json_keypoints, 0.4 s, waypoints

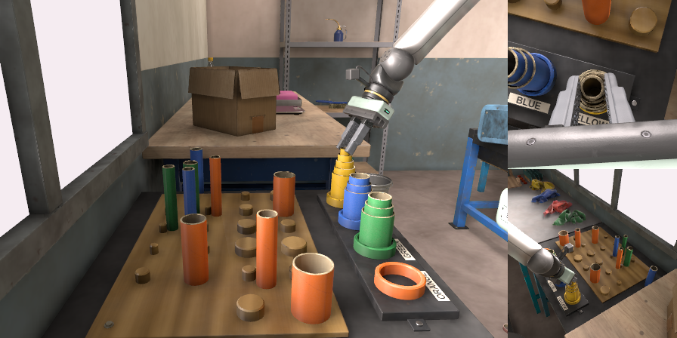R 469 -156 148, 51 18 -84, 34 -94 1, 24. Base. Camera 723 696 363, -4 -95 -30, -100 4 0
{"arm": {"points": [408.0, -177.6, 249.1, 462.0, -135.4, 148.3, 476.9, -176.3, 148.5]}, "base": [0.0, 0.0, 0.000]}

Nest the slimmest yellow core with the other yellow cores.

{"arm": {"points": [408.7, -177.8, 248.2, 460.0, -128.6, 147.2, 480.0, -183.5, 147.5]}, "base": [0.0, 0.1, 0.000]}
